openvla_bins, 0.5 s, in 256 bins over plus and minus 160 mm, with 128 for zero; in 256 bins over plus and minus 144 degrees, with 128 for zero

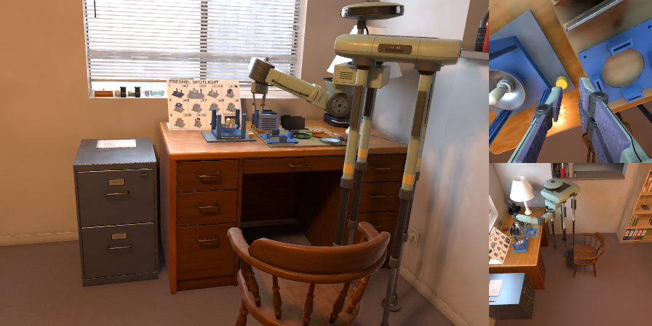R 70 -274 2262, -8 98 16, 97 11 -20, 22. Base. Camera 576, 5 -95 -31

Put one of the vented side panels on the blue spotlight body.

142 119 146 132 94 118 47 128 128 128
